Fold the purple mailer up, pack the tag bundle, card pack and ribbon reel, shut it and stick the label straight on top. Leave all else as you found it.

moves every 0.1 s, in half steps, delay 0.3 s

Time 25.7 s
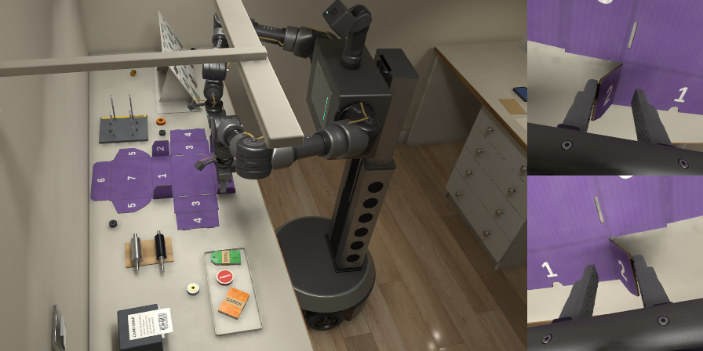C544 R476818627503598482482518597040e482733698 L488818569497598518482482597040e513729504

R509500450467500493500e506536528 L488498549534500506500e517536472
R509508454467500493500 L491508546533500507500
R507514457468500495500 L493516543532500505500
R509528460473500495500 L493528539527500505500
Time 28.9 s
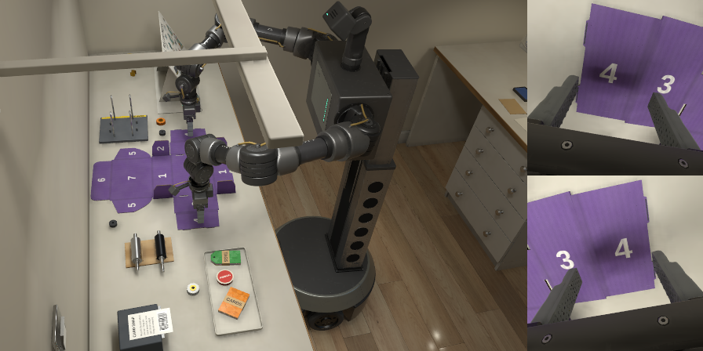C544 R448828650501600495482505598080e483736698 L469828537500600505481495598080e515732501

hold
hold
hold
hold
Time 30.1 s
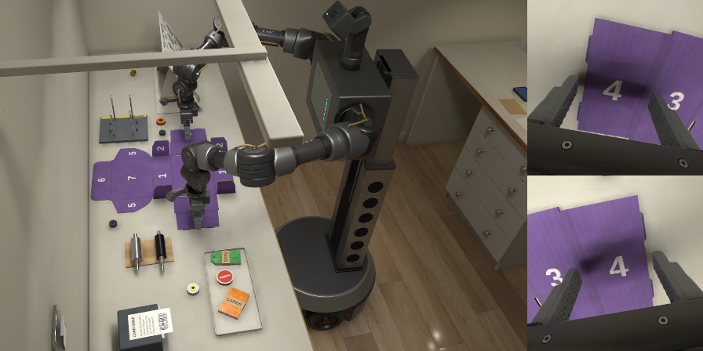C544 R446830651501600495482505598080e482737697 L468830536499600505481495598080e514733502

R504518492 L501522508
R501508491 L498508511
R502500489 L498502511
R502498489 L499500513
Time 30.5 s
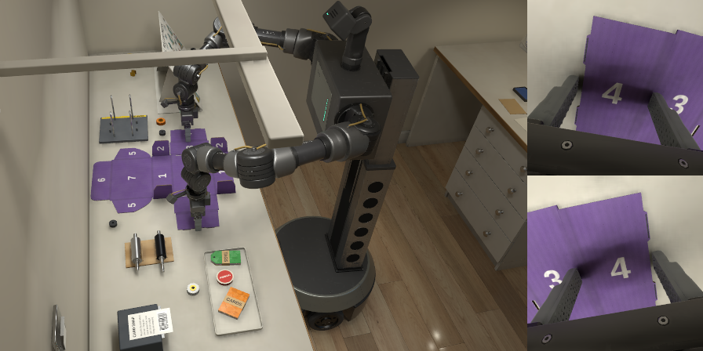C544 R447833650501600496482504598080e482739696 L468833537499600505481495598080e514736502

R501494487 L499494513
R503486486 L497488514
R503480484 L497480514
R505476483 L497478516
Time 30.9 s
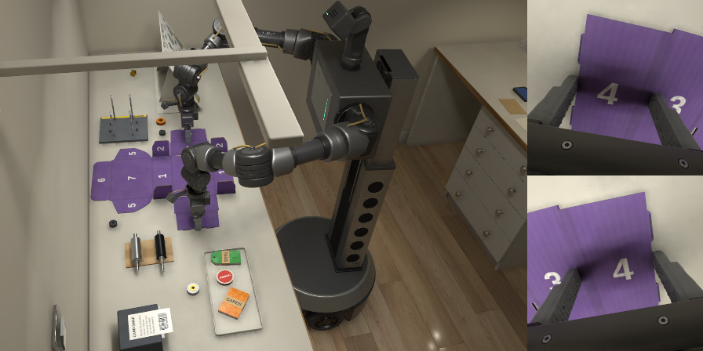C544 R447833649501600497482503598082e482739695 L468833537500600503481497598081e513735503

R504476482 L496476518
R503478480 L497476520
R503478480 L495478521
R504478477 L496480523
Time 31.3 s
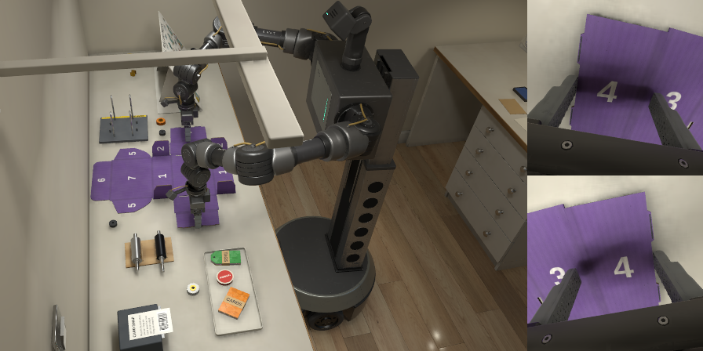C544 R447829649501600498482502598082e482736695 L468829538500600503481497598082e513733504

R504480475 L495480525
R504484475 L495482525
R504486475 L495484527
R504490475 L494490524
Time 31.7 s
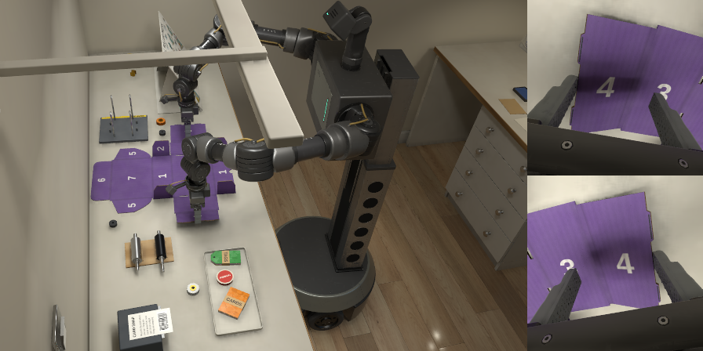C544 R448824647500600498482502598082e482734694 L468825540500600502480498598082e513730505

R502504489 L498504511
R499520503 L499522498
R496534512 L502532489
R495534517495500498488 L503534484506500500489
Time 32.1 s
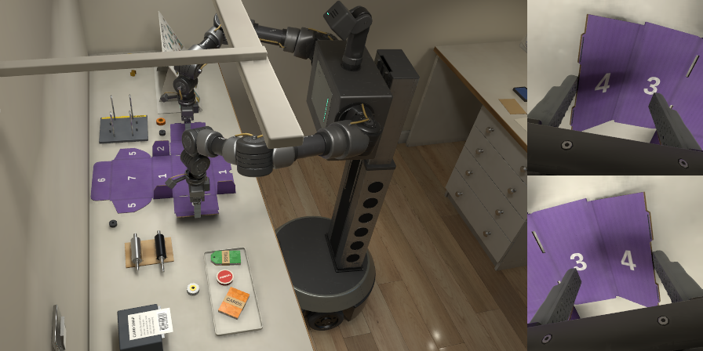C544 R448821645500600498482502598082e482732693 L468822541499600502481498598081e512728506

R495530521 L503532480
R495526527494500500479 L505528473505500502480
R497526520e505514524 L504526477505500502500
R499526509496498500500e500510513 L503524490
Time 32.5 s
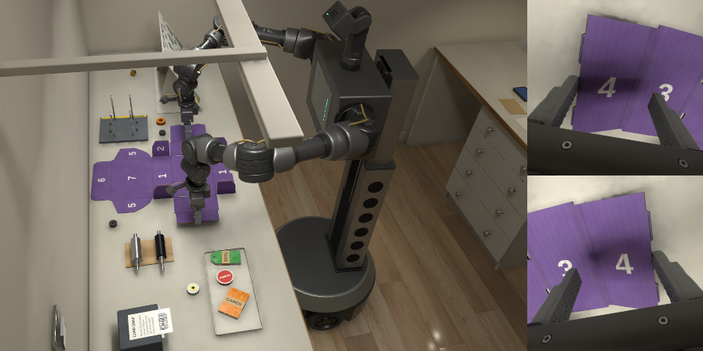C544 R447827650501600497482503598074e482736696 L468828537500600504481496598071e514732503

R500516500497500499500 L500516500
R500502489 L498502511
R503484486 L499484515
R504470488 L499470513
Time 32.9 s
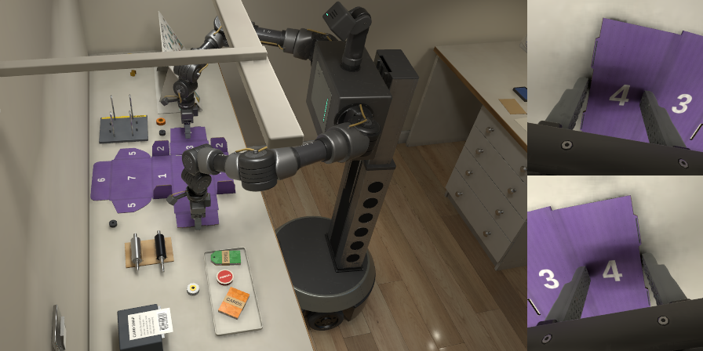C544 R447832652501600494481506598060e483738699 L469833534499600506481494598060e515736500

R505460483 L497460516
R504458482 L496458518e498470507
R504456477 L495456521e499466509
R504456475 L495454525
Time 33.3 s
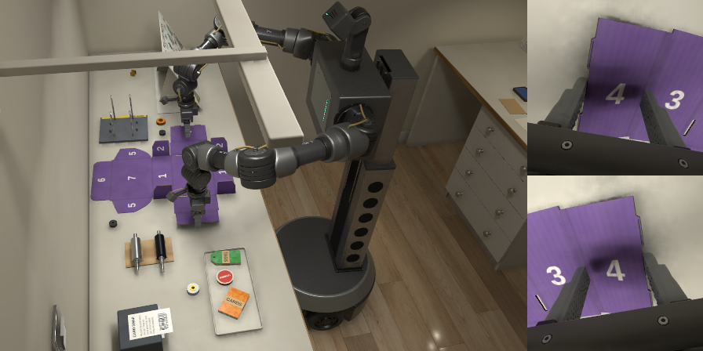C544 R447827650501600494482506598061e483735698 L469828536499600505481495598060e515733501

R506454470 L496454529
R507452467 L495452532
R507448461e502454471 L492448537
R509444454e505446466 L491444544503500501500
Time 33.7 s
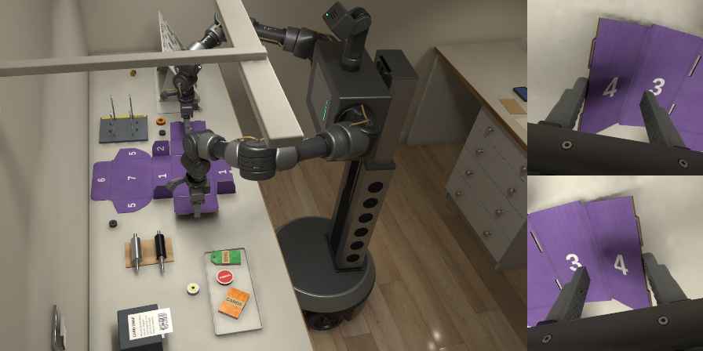C544 R448818646501600494482506598060e483730696 L468819541499600505481495598060e514727503

R511442445493498498500e504458471 L489442557509500501500
R514444435486500497500e504474482 L488444566513500501500
R515448424482500496500 L484448576518500504500
R514458418480500497500 L484456583521500505500
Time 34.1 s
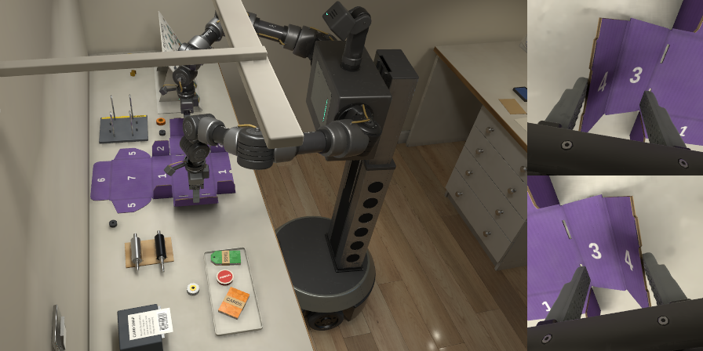C544 R449808638501600493482507598060e483721690 L466808549498600508481492598060e513720508

R516470411477500496500 L483468587523500504500
R518480410477500496500 L481482588523500504500
R517494413479500495500 L481494588520500503500
R515502424482500496500 L484502576518500504500
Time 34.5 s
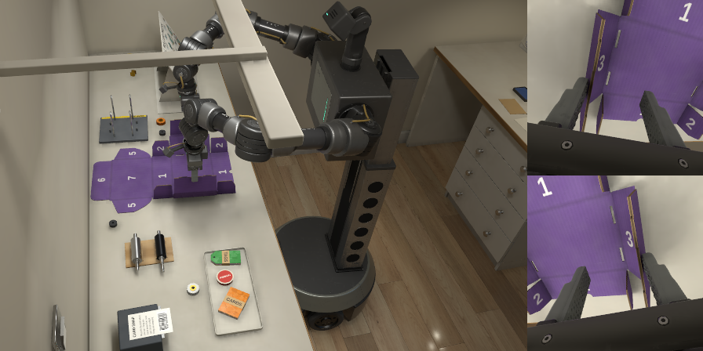C544 R452798621504598479482521596060e483719686 L463799566496598521481478596060e512719512

R503502484496500500500 L497502516504500500500
R490500548510500503500 L510498452489500500500
R484504589518500504500 L519504412480500497500
R483514598523500504500 L521514402477500496500e518478474
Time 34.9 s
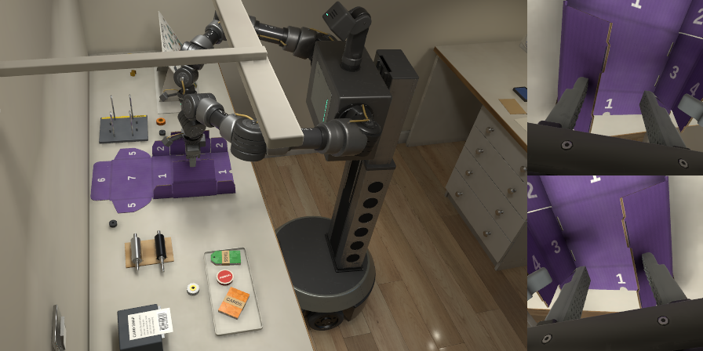C544 R455798608506595469483531593060e483722682 L460798579494595531482468593060e509722515

R483528592523500504500 L519528408479500495500
R483538587523500504500e502496516 L516538411479500495500
R486544578518500504500e499506515 L514544422482500496500
R487540562514500503500e499510515 L512542436484500497500
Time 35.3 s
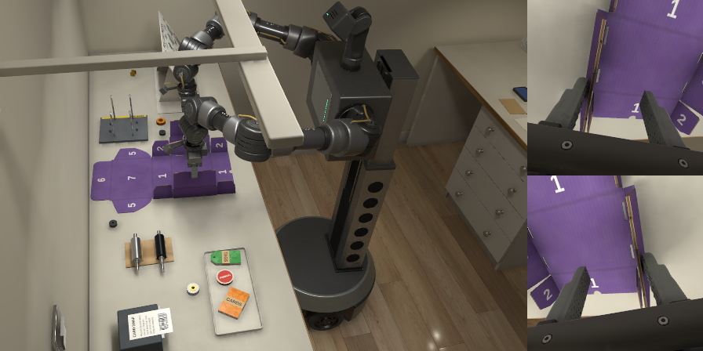C544 R451800626503599483482517597060e483720688 L464801560496598517481483597060e513718510

R493526539509500501500 L510526462
hold
hold
L500500500
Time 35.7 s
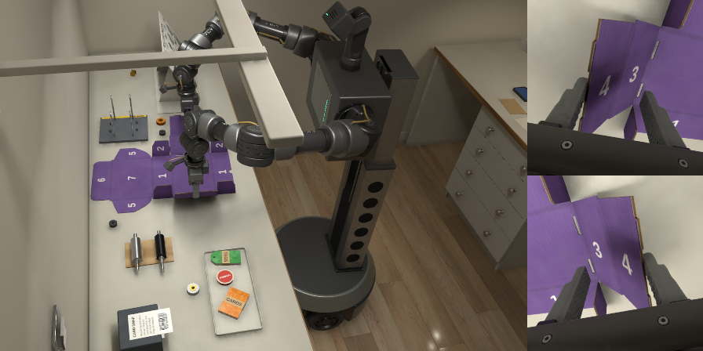C544 R449808639501600493482507598060e483721691 L466809547499600507481493598060e514720507

R500500500 L500500500
R501484502500500500510 L498484494500500500496
R500452504 L496452484
R502440493495514498520e510462503 L479442489498500505482
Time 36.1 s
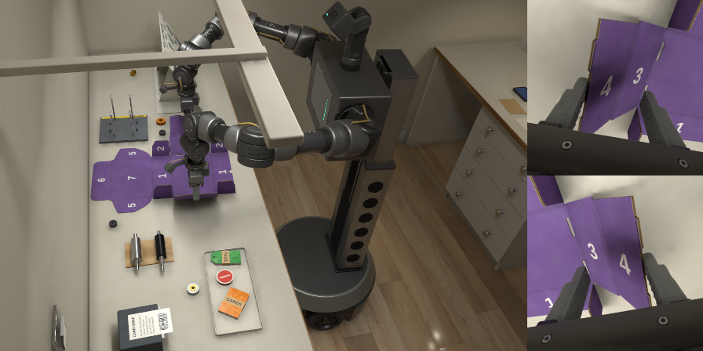C544 R449808640501600494482506598060e483721691 L466809547499600507481493598060e514721507

R508460469488538492500e504484499 L450464510495500510500
R511488449484556487500 L427490527490500514500
R509500443483562483500 L414502534489498517500
R508502442483564483500 L411502535490500519500
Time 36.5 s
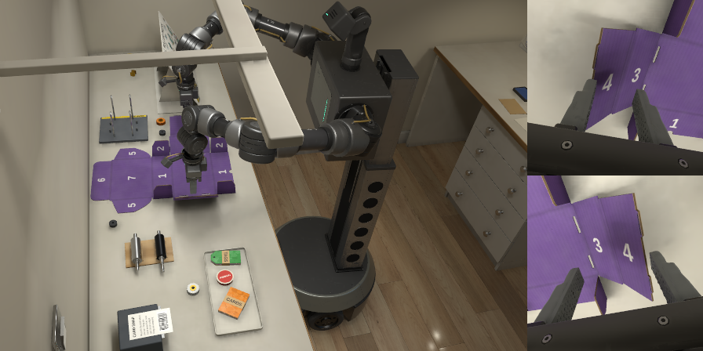C544 R450799637502599490493510599080e485716692 L462800546495600505481494598042e514715509

R512502440485564482500 L416498531490500519500
R515506437485564482500 L429510528491500516500
R515516432486564480500 L446536522
R513530427487562475500 L456560520
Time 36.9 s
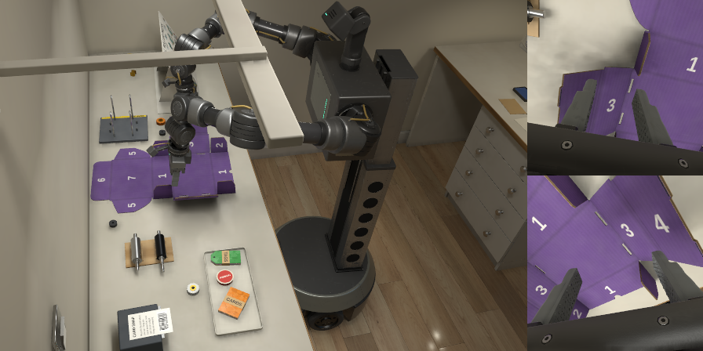C544 R451800625507597477538519590080e483722691 L444800553484599498481499598042e507717524

R513540419488562473500 L459568517
R514546416488560473500 L471554513
R517550415488560473500 L488526507
R519556418488556474500
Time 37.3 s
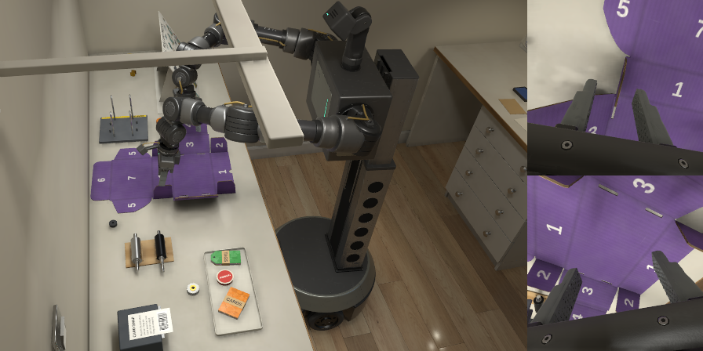C544 R454805611509593464576516563080e481733687 L434810557480598496481500598042e503726536

R518562421492548477500
R515570426494534483500 L500500500
R511576436495520491500e506550453
R507562457497510497500e506538464
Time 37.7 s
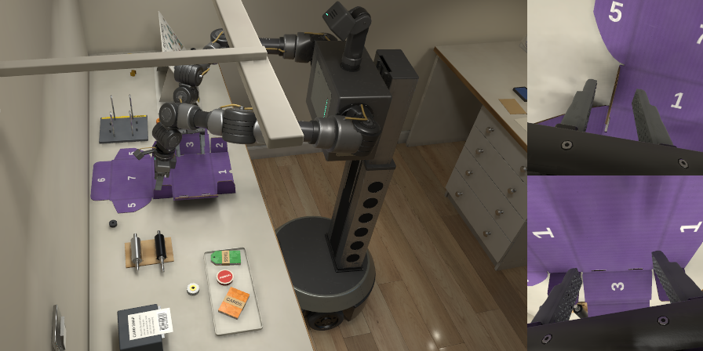C544 R458816594510588454596504528080e481748679 L433813558480598496481500598042e502729538

R504532482
hold
hold
hold
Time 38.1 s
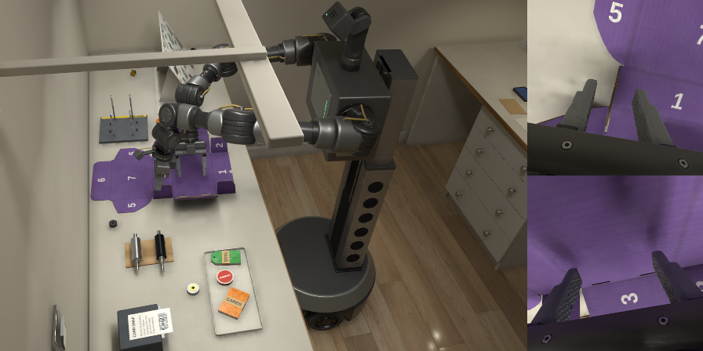C544 R459828584509587451598500518080e482756671 L433814558480598496481500598042e502729538

hold
hold
L502500499
R502498499 L504500499
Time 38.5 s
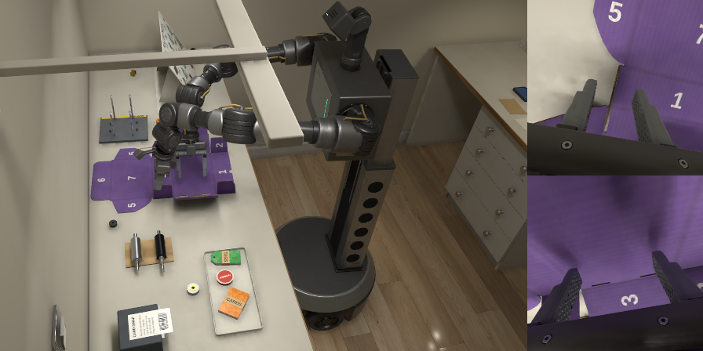C544 R459828584509587451598500518080e482756672 L433813558480598496481500598042e502729538

hold
hold
hold
hold
R501512497 L519514506500500500495
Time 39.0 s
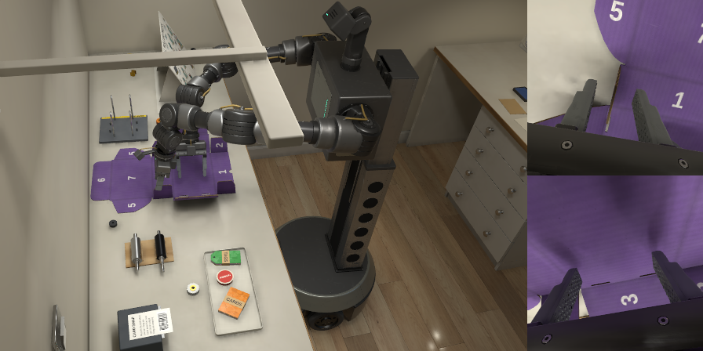C544 R459828584509587451598500518080e482756672 L433814558480598496481500598042e502729538

R500522496 L538532511
R502526495 L550544514500500500495
R500520494 L542540510501498502495
R500522496 L506530504
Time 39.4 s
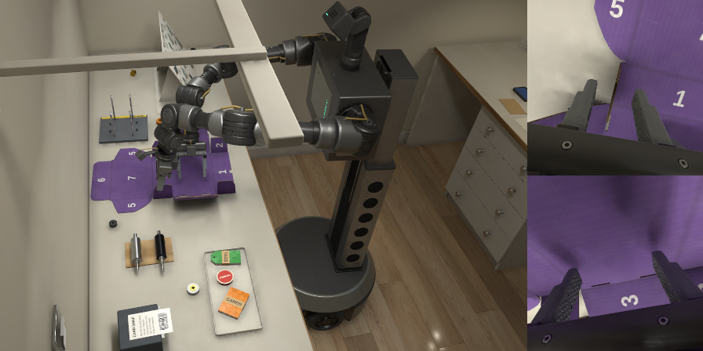C544 R460830584509587451598500518080e483758671 L437817559480598496481500598037e502729534

R501524497 L463522499500500500495
R501526497502500499500 L436522494
L435520492499500498495
R501526497 L457512493500500500500
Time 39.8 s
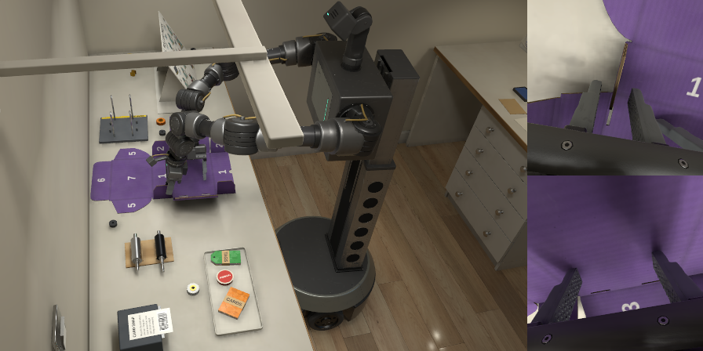C544 R459832583509586450598500518080e483759670 L439823560479598496481500598027e502734534

L482504496500500500496
hold
L497504497500500500495
L495504498
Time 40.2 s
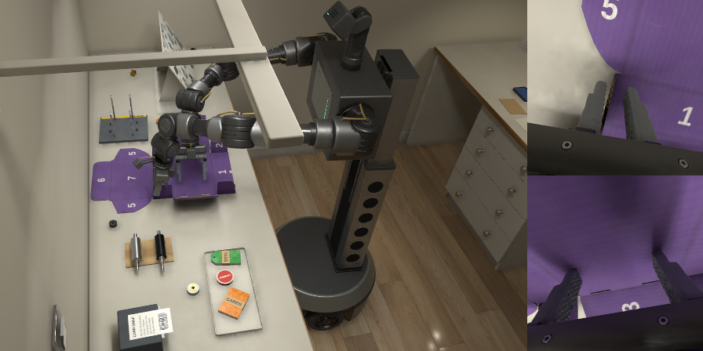C544 R459832583509586450598500518080e483759670 L430825559479598496481500598018e500739544

L496504500500500500496
hold
L497502499502500499497
L497502497
